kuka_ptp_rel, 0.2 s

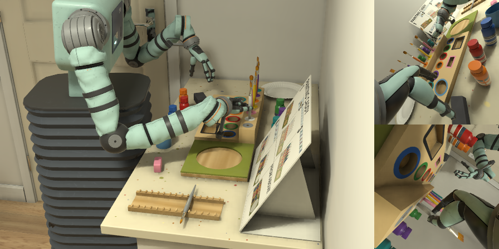R joints 14 13 -9 101 91 -58 -124, 516 -79 114, 91 34 -24, -35 94 1, 0, tips 13 30 104, 13 49 105, 6 37 56. L joints 6 29 -7 138 76 -111 33, 351 187 120, 0 0 -100, -77 63 0, 80, tips 12 7 104, 18 -85 105, 3 -85 105. Torso joints 268. Base. Camera 425 -1572 780, -7 90 -44, 100 6 -3

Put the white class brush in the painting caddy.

R: PTP_REL {A1 -0.03, A2 -0.05, A3 -0.02, A4 -0.16, A5 0.08, A6 0.06, A7 -0.25}
R: GRIP(0.0)
R: SET_thumb({thumb_x -0.8, thumb_y -3.9, thumb_z 1.1})
R: SET_index({index_x -0.3, index_y 3.8, index_z 1.4})
L: GRIP(79.2)
